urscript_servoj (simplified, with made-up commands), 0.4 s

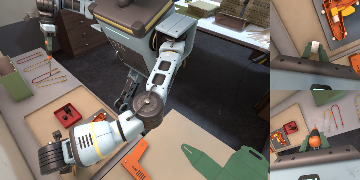R joints 124 78 -81 138 -90 88 -110, 392 -304 269, 34 7 -94, -13 -98 -12, 32. L joints 103 27 -90 53 -76 83 -101, 604 216 62, -20 -27 -94, -82 57 1, 25. Torso joints 425. Base. Camera 606 555 712, -50 -49 -71, -70 71 1
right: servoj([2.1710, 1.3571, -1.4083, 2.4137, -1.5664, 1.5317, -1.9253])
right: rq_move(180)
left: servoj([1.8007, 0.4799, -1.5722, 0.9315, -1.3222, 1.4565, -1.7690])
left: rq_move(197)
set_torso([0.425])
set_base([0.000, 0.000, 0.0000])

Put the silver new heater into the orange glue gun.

right: servoj([2.1752, 1.3577, -1.4049, 2.4153, -1.5630, 1.5351, -1.9239])
right: rq_move(253)
left: servoj([1.8454, 0.7465, -1.6284, 1.5042, -1.3695, 1.2400, -1.1238])
left: rq_move(255)
set_torso([0.424])
